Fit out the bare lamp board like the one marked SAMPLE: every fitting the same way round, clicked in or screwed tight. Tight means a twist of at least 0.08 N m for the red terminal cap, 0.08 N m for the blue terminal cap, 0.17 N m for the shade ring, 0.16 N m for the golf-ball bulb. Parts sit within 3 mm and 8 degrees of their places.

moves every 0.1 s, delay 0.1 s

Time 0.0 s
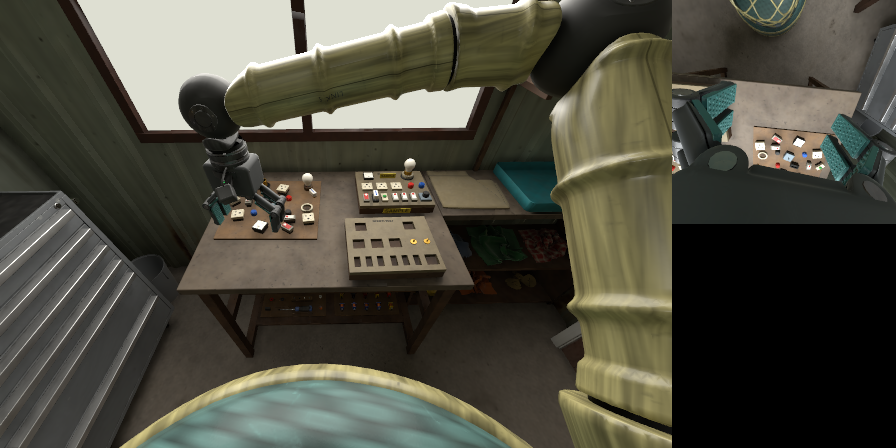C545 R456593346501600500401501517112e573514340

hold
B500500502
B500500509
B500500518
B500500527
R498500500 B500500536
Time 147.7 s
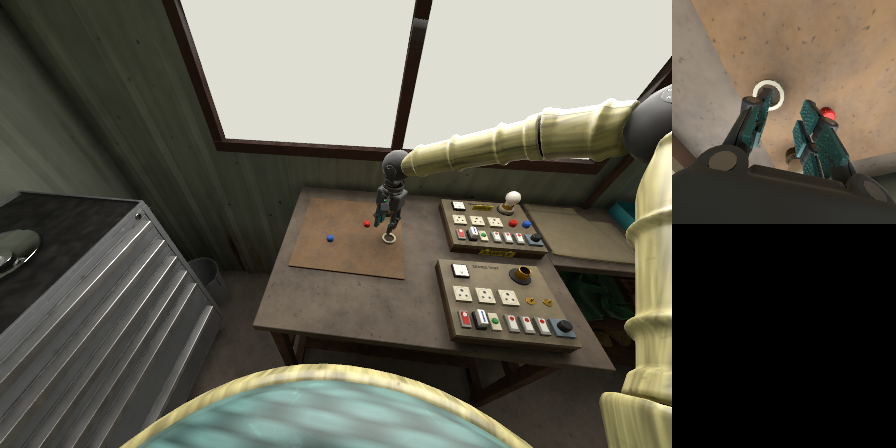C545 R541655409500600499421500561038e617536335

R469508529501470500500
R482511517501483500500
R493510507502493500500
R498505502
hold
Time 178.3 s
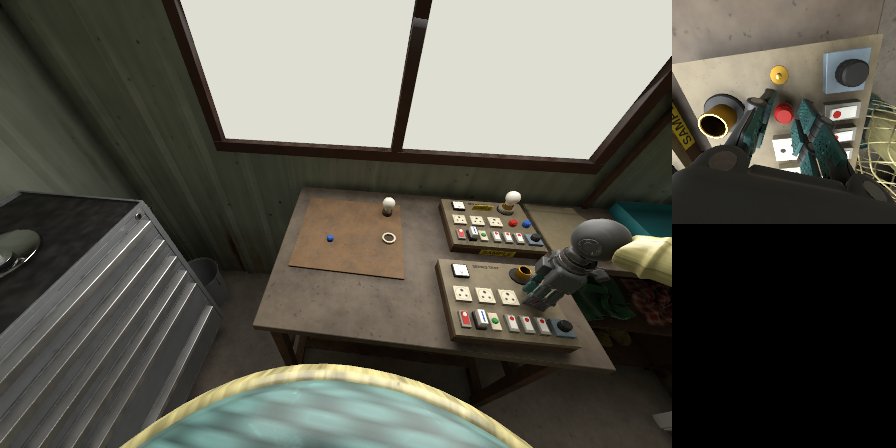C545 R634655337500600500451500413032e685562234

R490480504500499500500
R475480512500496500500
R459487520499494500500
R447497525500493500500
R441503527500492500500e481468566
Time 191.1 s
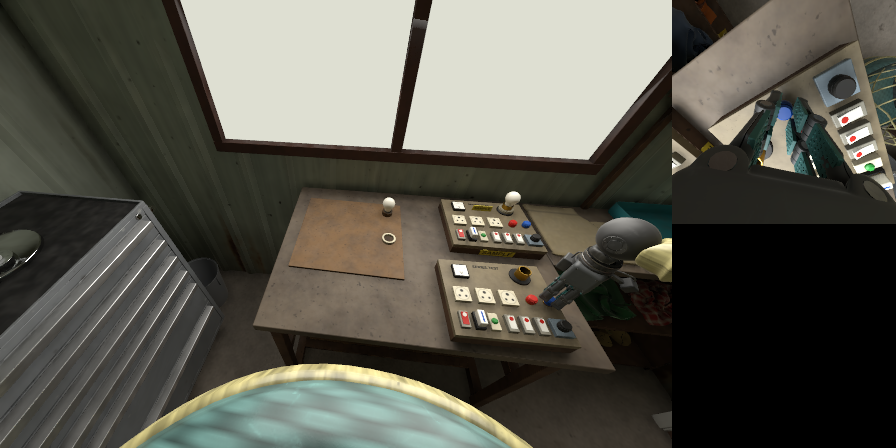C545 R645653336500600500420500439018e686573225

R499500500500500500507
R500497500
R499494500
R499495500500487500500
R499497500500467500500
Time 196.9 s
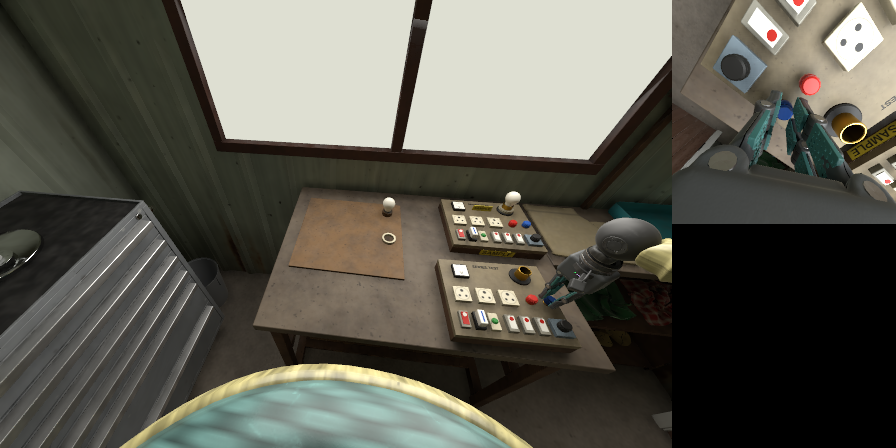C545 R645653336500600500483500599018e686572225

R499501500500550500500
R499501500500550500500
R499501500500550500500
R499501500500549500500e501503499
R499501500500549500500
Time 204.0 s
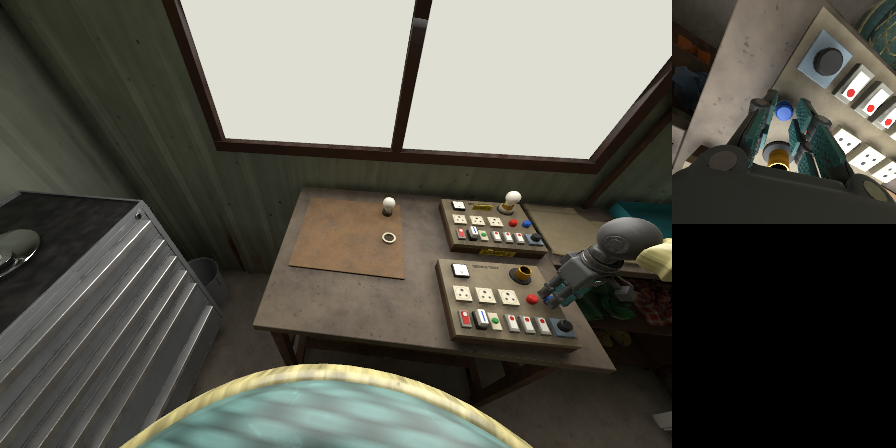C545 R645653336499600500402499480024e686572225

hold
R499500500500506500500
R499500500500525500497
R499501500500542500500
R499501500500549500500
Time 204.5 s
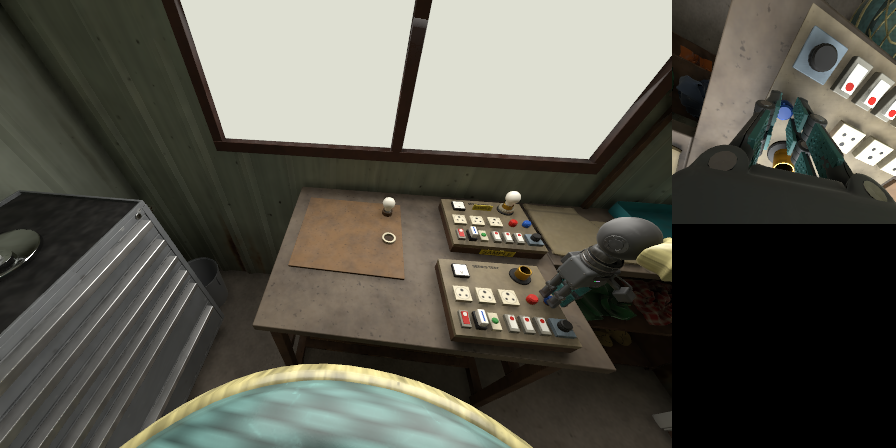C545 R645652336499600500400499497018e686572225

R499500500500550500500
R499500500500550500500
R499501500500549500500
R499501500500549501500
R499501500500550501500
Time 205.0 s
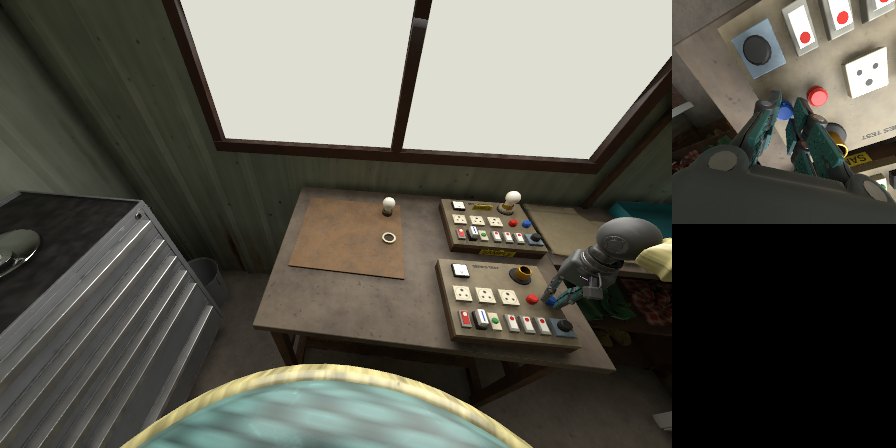C545 R645652336500600500439500579018e686572225

R499501500500550500500
R499501500500549500500
R499501500500549500500
R499501500500550500500e501503500
R499501500500550501500
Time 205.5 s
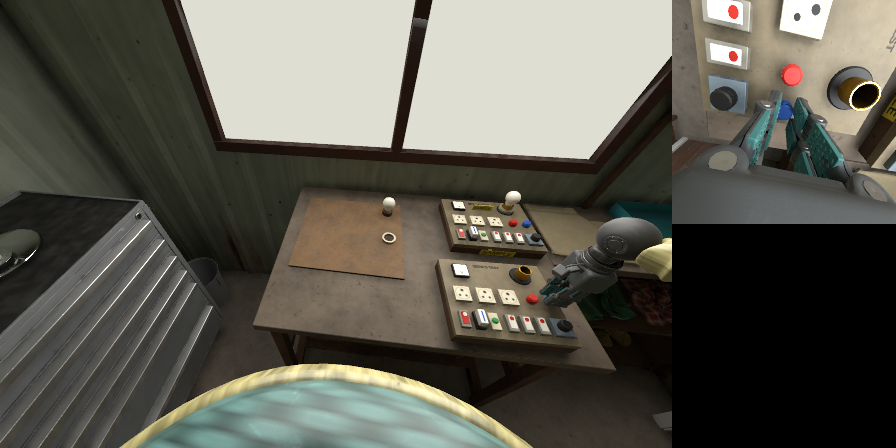C545 R645652336500600500528500596018e686572225

R499501500501549501500
R499501500500549500500
R499501500500550500500
R499501500500550500500
R499501500500550500500
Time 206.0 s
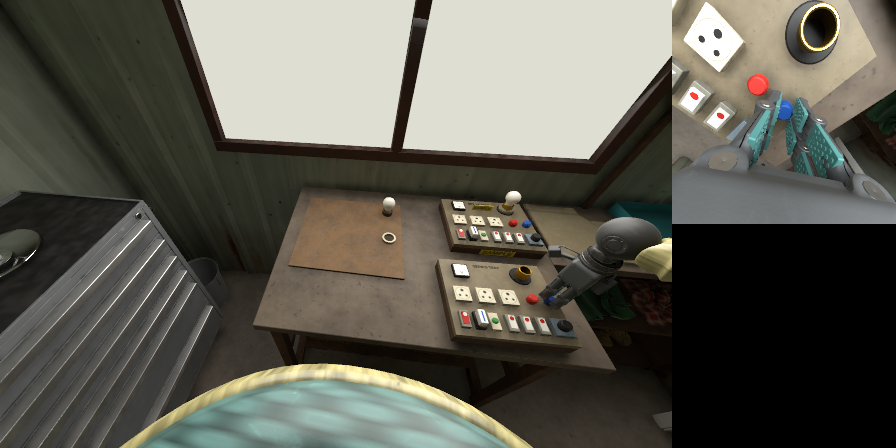C545 R645652336501600500594499533018e686572225

R499501500500549501500
R499501500500549501500
R499501500500550500500
R499501500500550500500
R499501500500549500500
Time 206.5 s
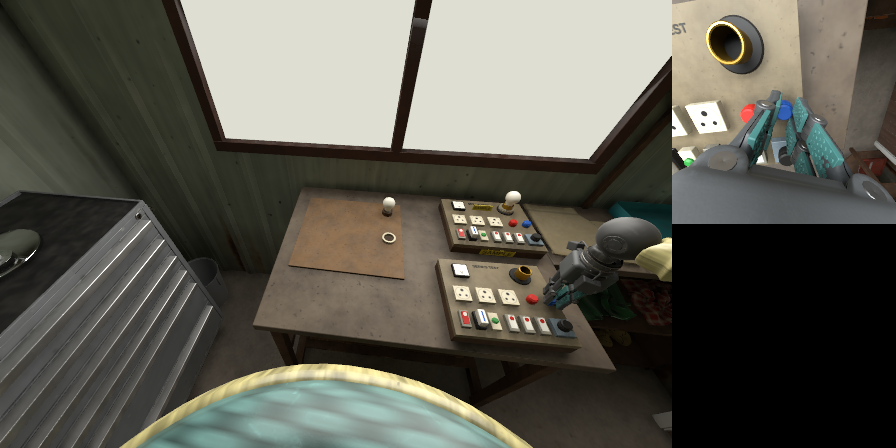C545 R645652336500600500582500443018e686572225

R500501500500549500500
R500501500500550500500
R499501500500550501500
R499501500500549501500
R499501500500549500500
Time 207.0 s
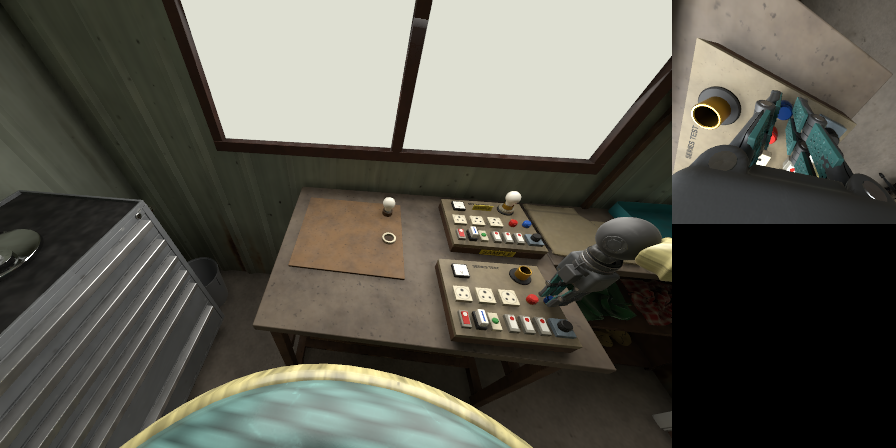C545 R645653336500600500492500400018e686572225

R499501500500550500500
R499501500500550500500
R499501500500540500500e501503500
R499501500500520500500
R499501500500506501507
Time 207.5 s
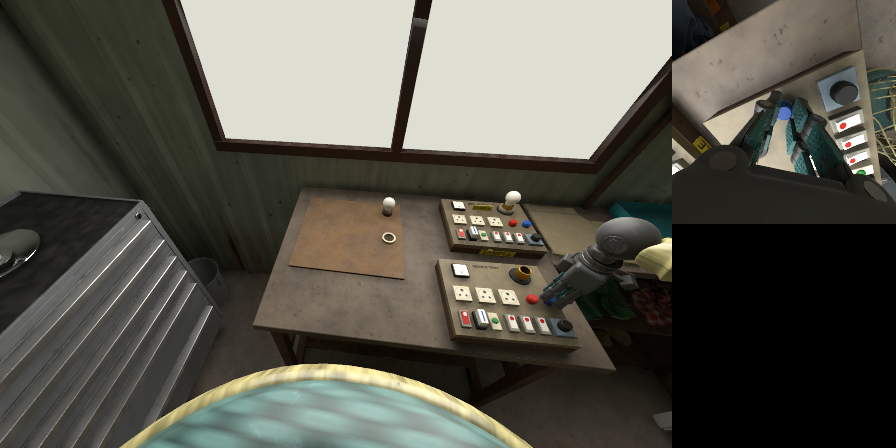C545 R645653336500600500423500436018e686572225

hold
R499501500500499500500
hold
R500497500500499500505
R499494500
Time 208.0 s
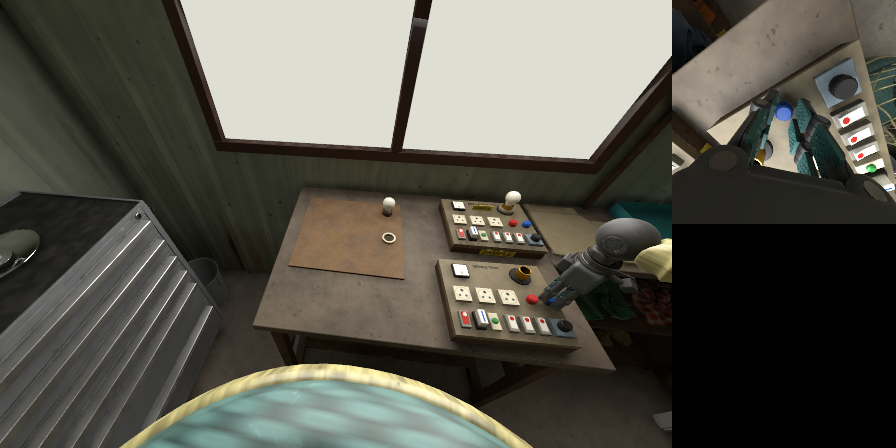C545 R645653336500600500420500440025e686573225

R499493500500491500500
R499495500500473500500
R499498500500460500500
R500500500500455500500
R500500500500455499500
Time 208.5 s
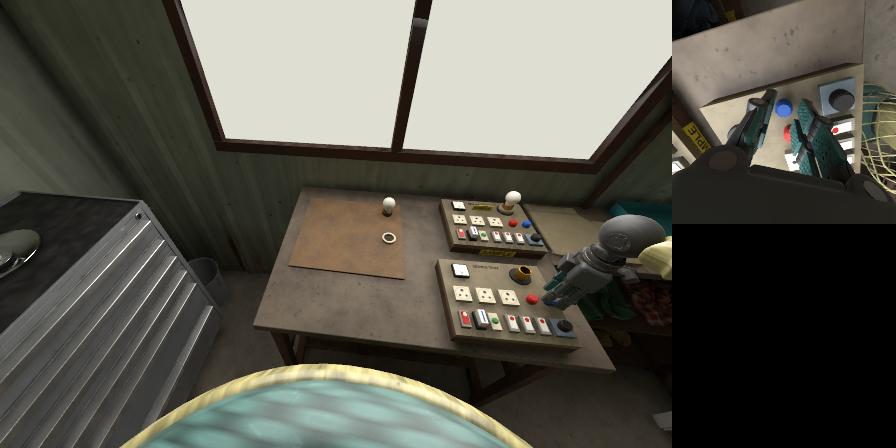C545 R645651336499600500446499416030e686573225

R499499500500455499500
R499499500500454500500
R499500500500454500500
R499503500500464500497
R499508500500482500500
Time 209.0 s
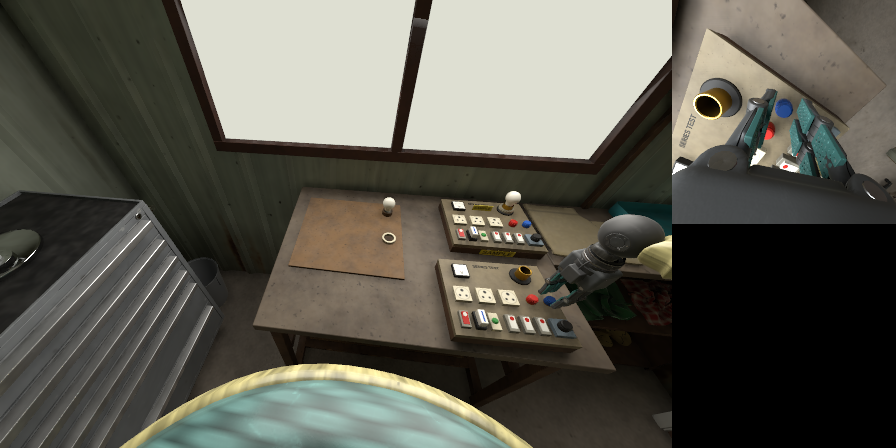C545 R645651336500600500530499405030e686572225

R500509500500495500500
R500505500
R499501500500500500487
hold
R499499500
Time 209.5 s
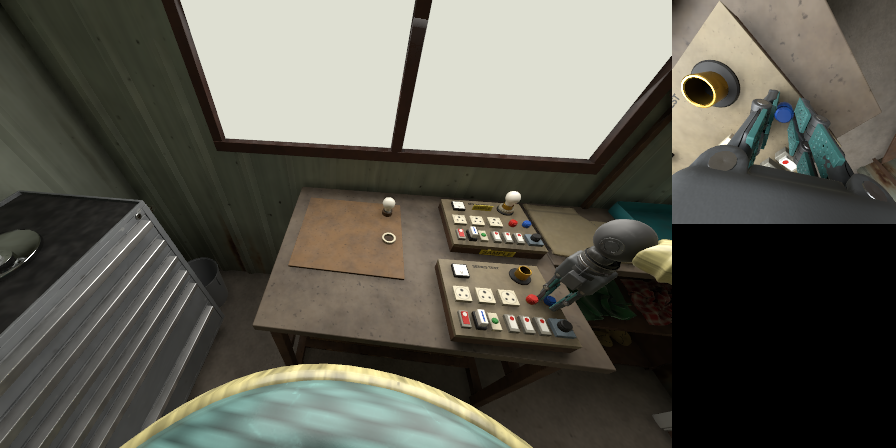C545 R645654336500600499545499411021e686572226

hold
R499499500500510500500
R499499500500529500490
R499499500500543500500
R499499500500548500500
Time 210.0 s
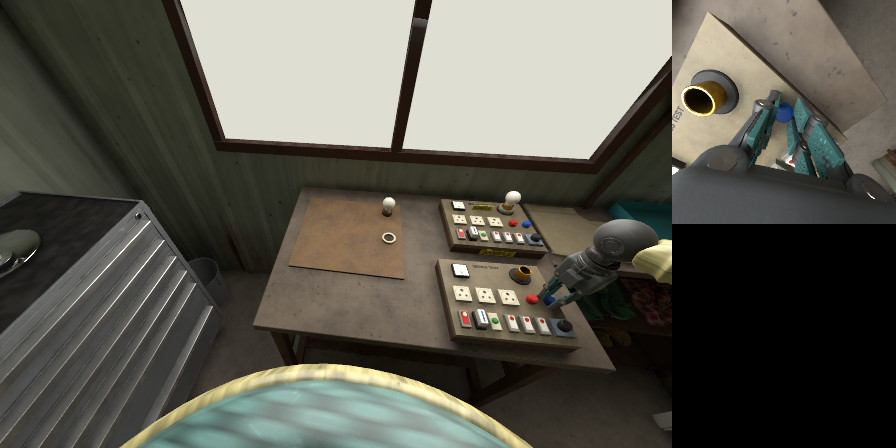C545 R645654336500600499526499404020e686572226

R499499500500549500500
R499499500500549500500
R499499500500539500500
R499499500500520500500
hold
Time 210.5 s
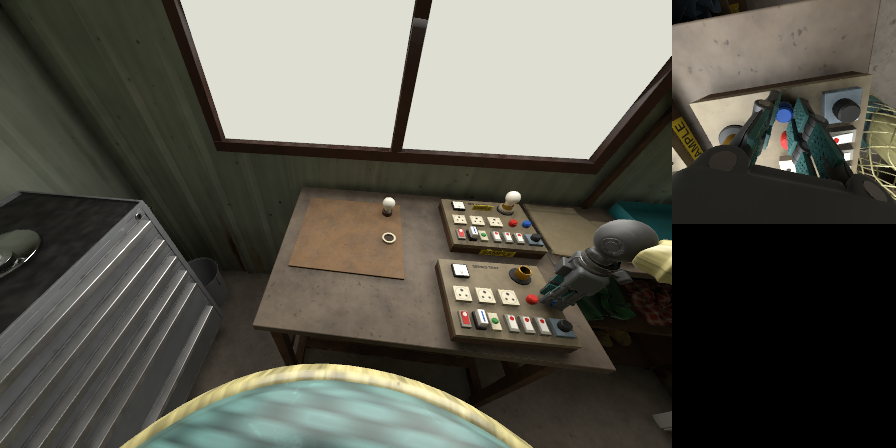C545 R645654336500600500441499419020e686572226

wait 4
R499498500
hold
hold
R498498500500500500510
R498498500500500500508
hold
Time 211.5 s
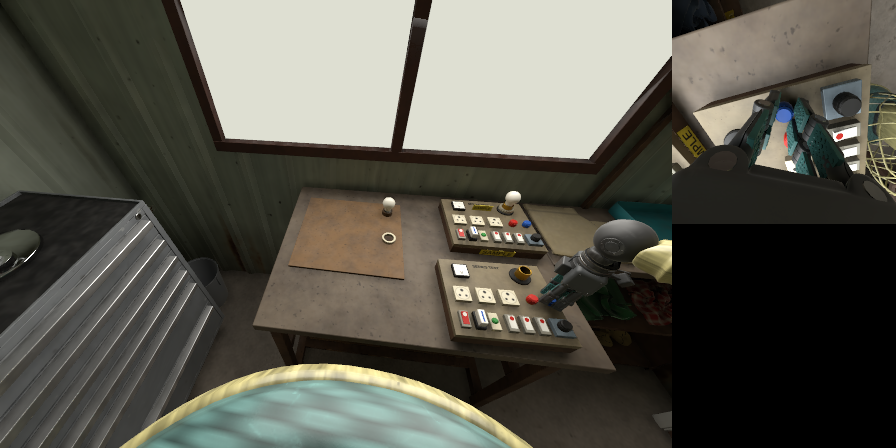C545 R645654336500600500439499420026e686572226

hold
R500500500500490500500
R500500500500471500500
R500500500500457500500e501503500
R499499500500452500500
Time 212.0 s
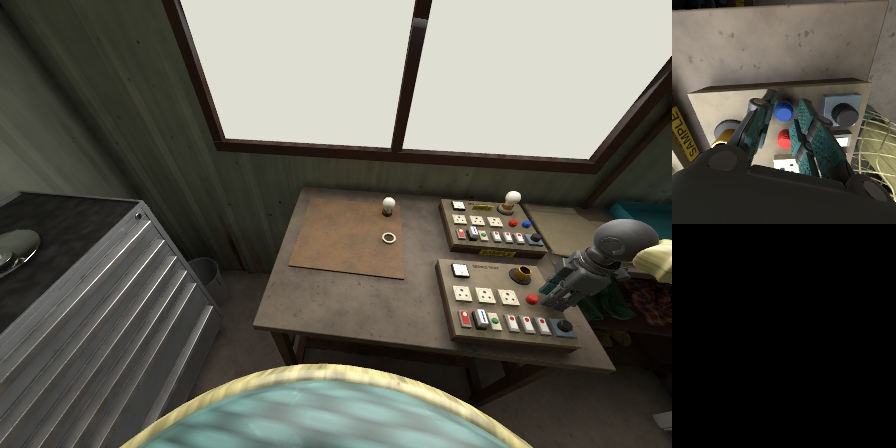C545 R645654336500600500465499406028e686572226

R499500499500451499500
R499499500501451499500
R499499500500461500500
R500499500500480500500
R500499500500495500485
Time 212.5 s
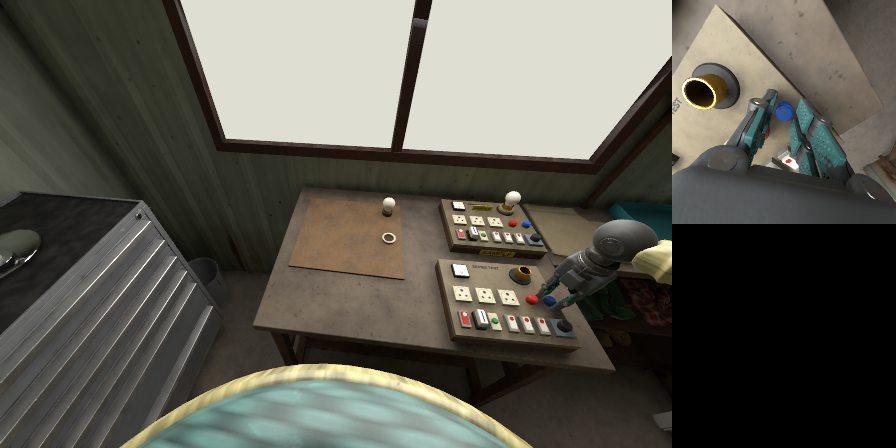C545 R645654336500600500544500410028e686573226

hold
hold
hold
R499500500500509500500
R499500500500528500500
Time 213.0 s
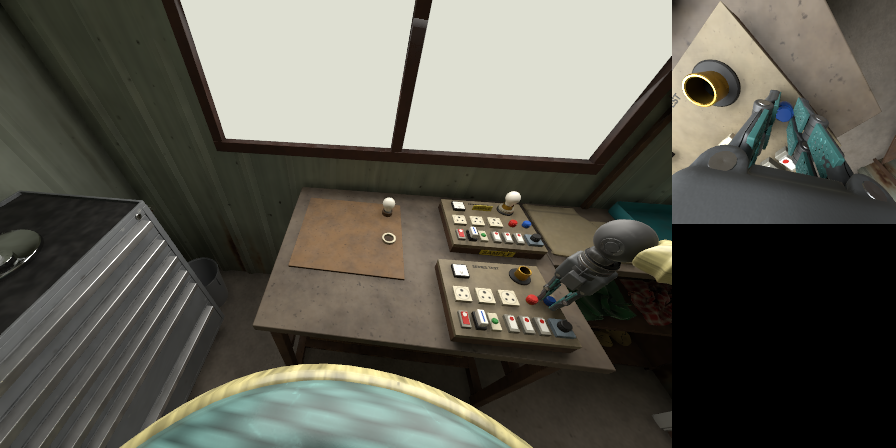C545 R645654336500600500540500409021e686573225

R499500500500542500490
R499500500500546500500
R499500500500538500500
R499500500500522500490
hold
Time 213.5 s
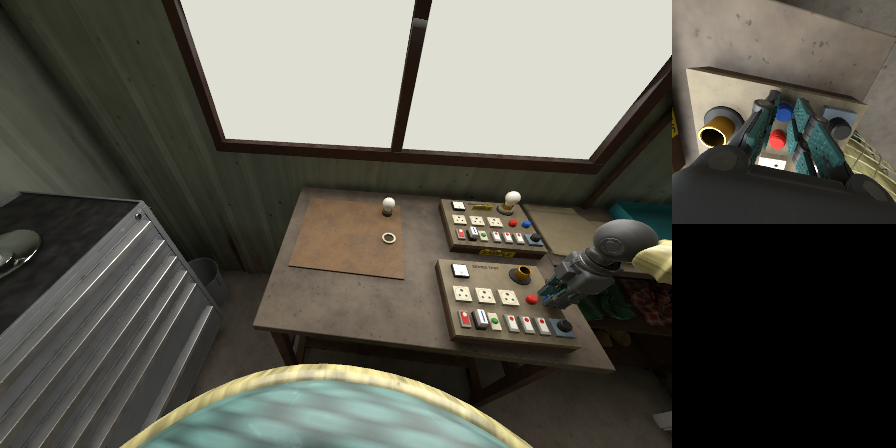C545 R645654336500600500478500402021e686573226

hold
hold
hold
R499499500500514500500
R499499500500525501500
R499500500500518501500
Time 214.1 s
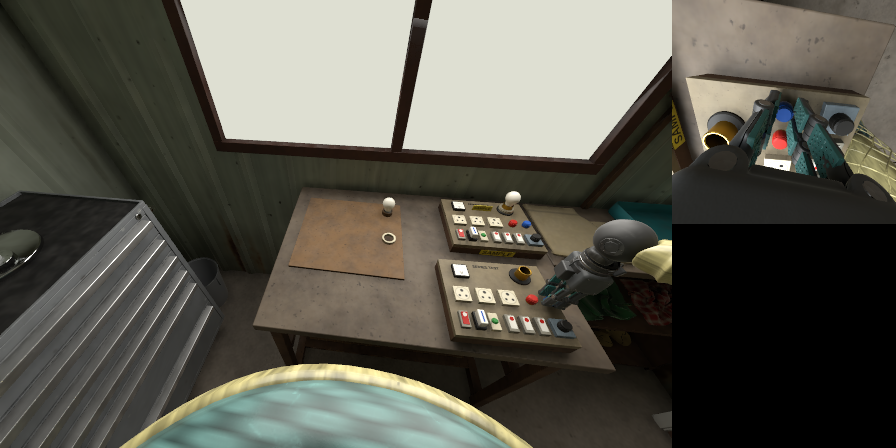C545 R645654336500600500463500407020e686573225

R499500500500507500500
R499500500500502499490
hold
hold
hold
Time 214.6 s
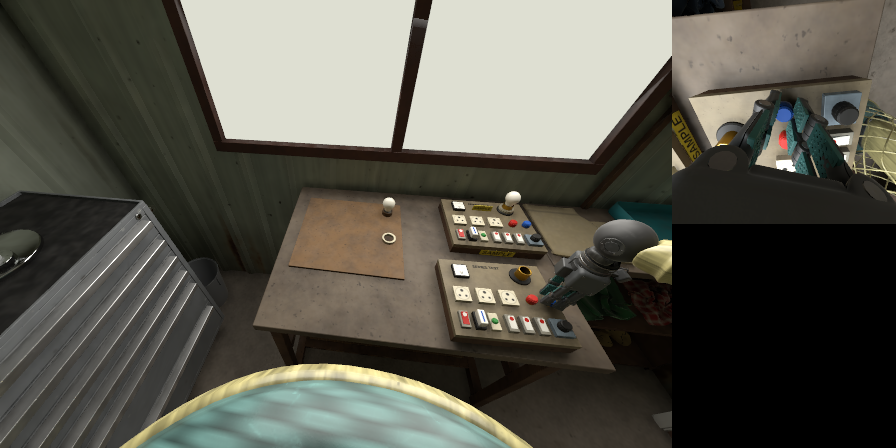C545 R645654336500600499453500412020e686572226

hold
R499500500500501500510
R499500500500501500506
hold
R499499500
R499494500
R499485500500499500500
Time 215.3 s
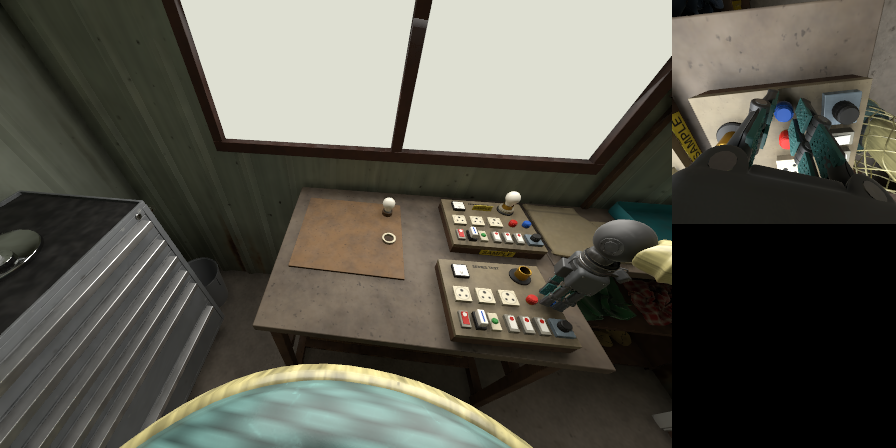C545 R645654336500600499452499412026e686572226

R493476504500495500500
R484468510500489500500
R472473519500480500500e499487528
R459490529500469500500e497481546
R450505534500463500500
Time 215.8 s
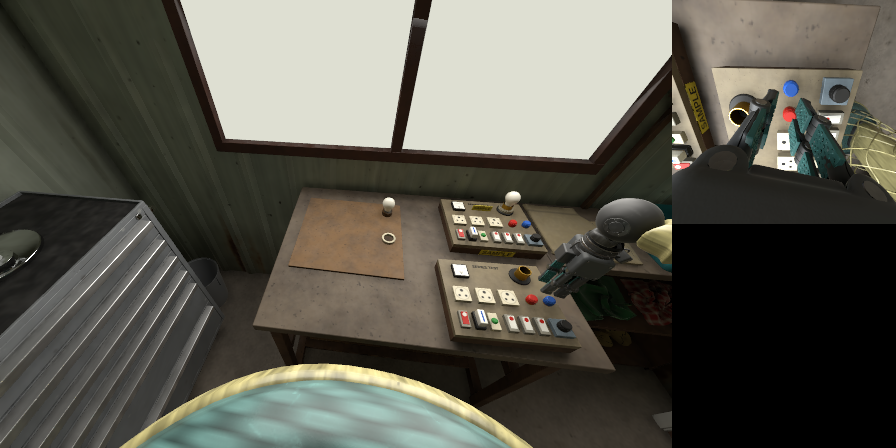C545 R638642340500600500469500405026e685569231

R448509536500460500500
R447510536500460500539
R447510536501460500500
R447510535501460501500
R447510535501459501500e475493561
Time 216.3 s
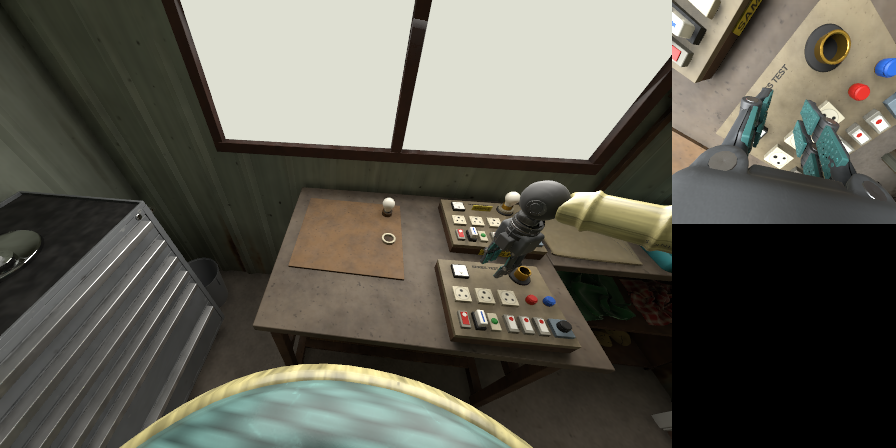C545 R608647361501600499548499412064e676555273

R447509536501460500500e472497560
R447510536501460500500
R447510536501460501500
R447509536501459501500
R448510536501460500500e462505551
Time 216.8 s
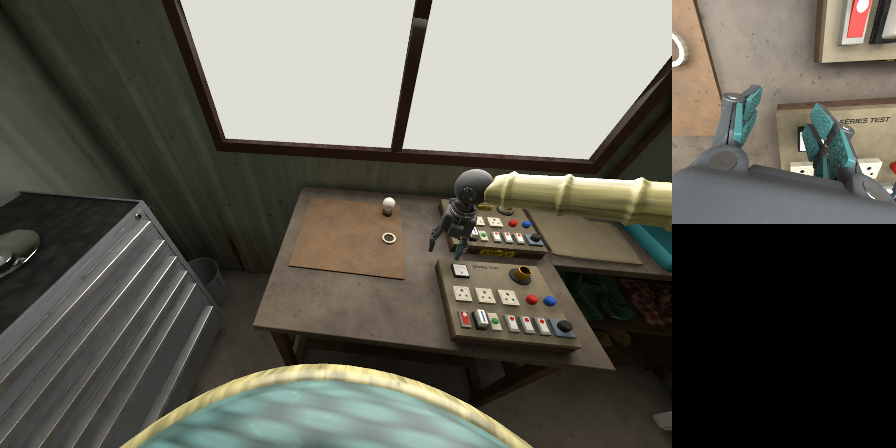C545 R582652378501600499593499464065e662554299

R448510536501460500500e461509548
R449510535501461500500e460511545
R451509533501463501500
R461511526501470501500
R477513516501482500500
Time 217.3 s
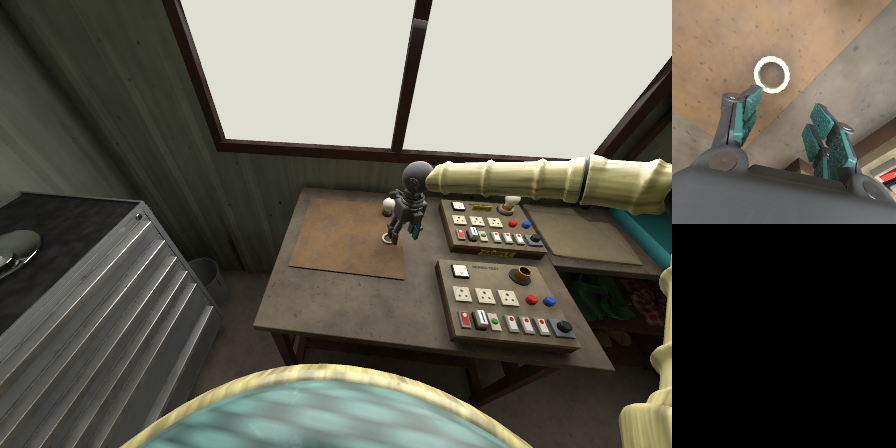C545 R554658397501600499593500537065e640558325

R491511508501492500500
R498505503
hold
hold
hold
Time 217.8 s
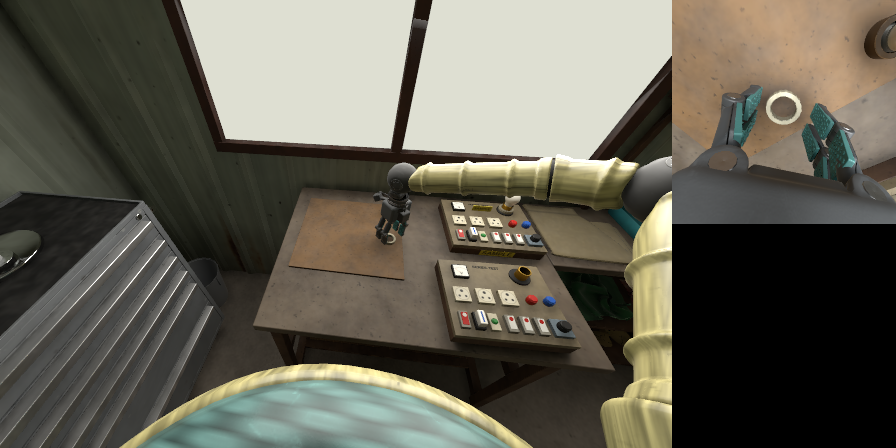C545 R547662402500600500585500552065e633561331

hold
R501500500
R501500500
R501500500
hold
hold
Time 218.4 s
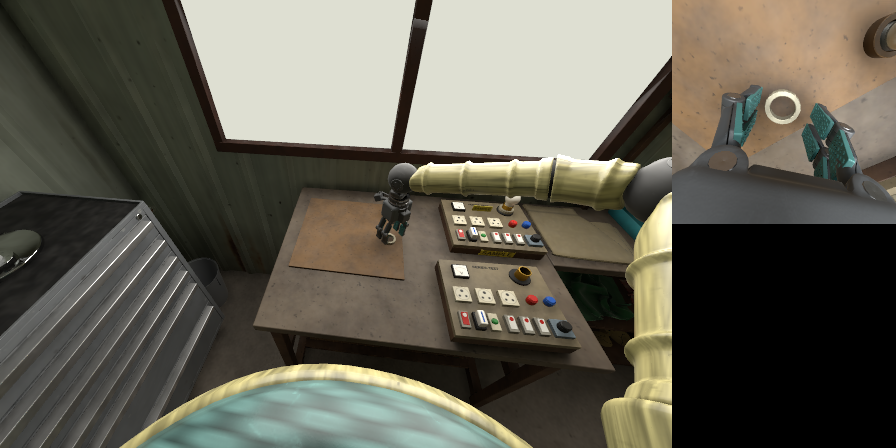C545 R548662402500600500585500552065e634561330

hold
R499504500
R498508500
R498510499500499500500
R498509499
R499506500
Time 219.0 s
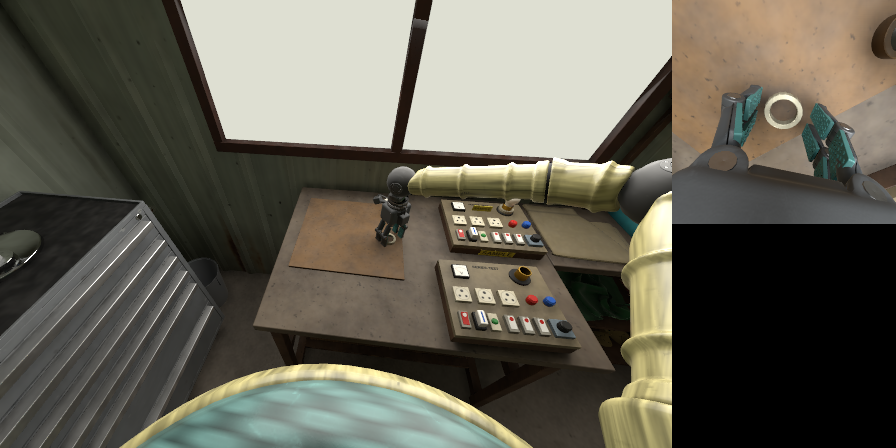C545 R547666402500600500585500553065e633563331

hold
hold
R499499500500500500475
hold
R500500500
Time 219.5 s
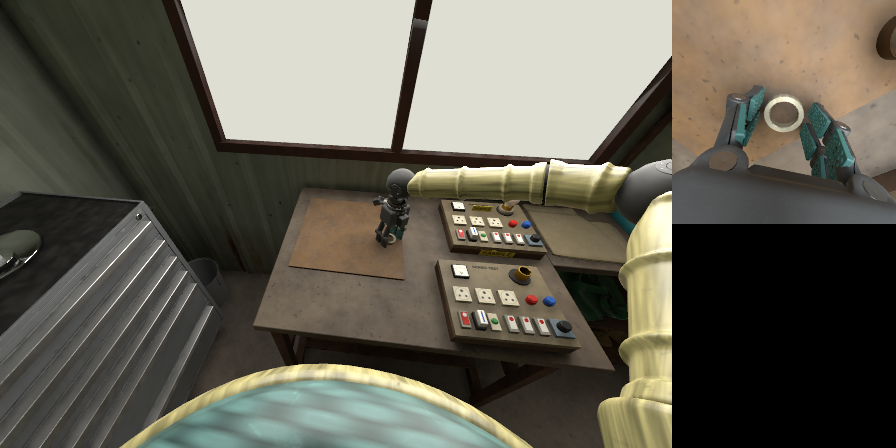C545 R547667402500600500585500553049e633563331

hold
hold
hold
R499500500500500500490
hold
hold
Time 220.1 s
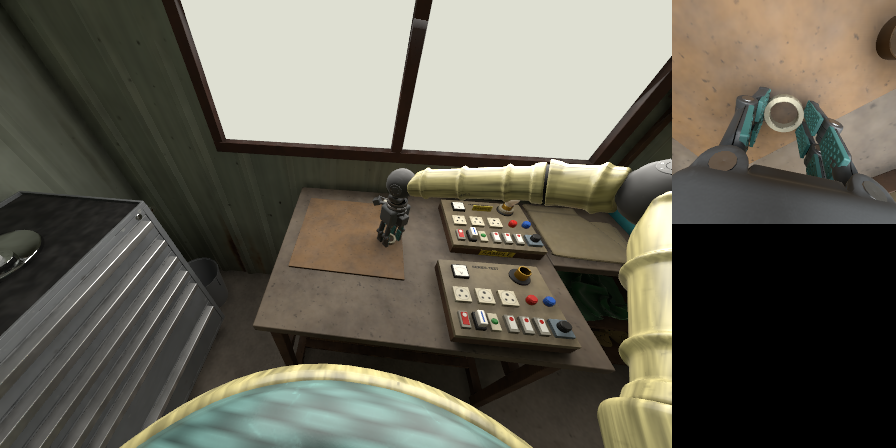C545 R547667402500600500585500553046e633563331

R499500500
hold
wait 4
R500492499
R503483498500497500500
R514481493500488500500
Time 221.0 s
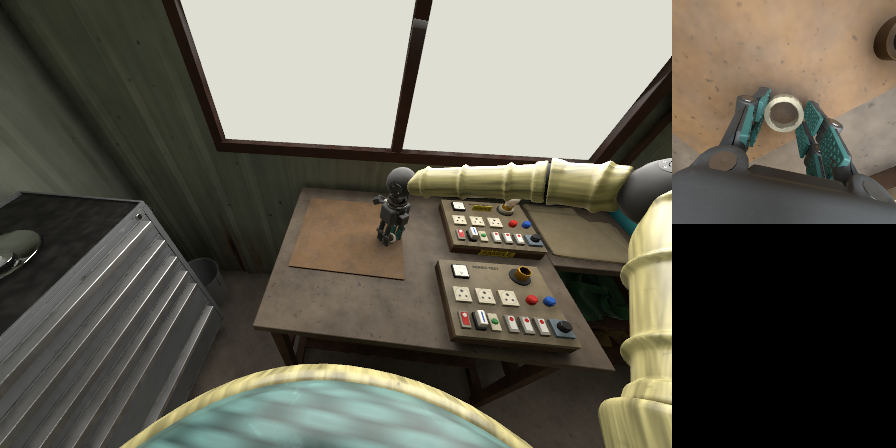C545 R548663401500600500584500554046e634561330

R527484486500477500500
R540486479500466500500
R549488475500458500500e540498461
R551489474500455499500e540501458
R550489475500456499500e537500457
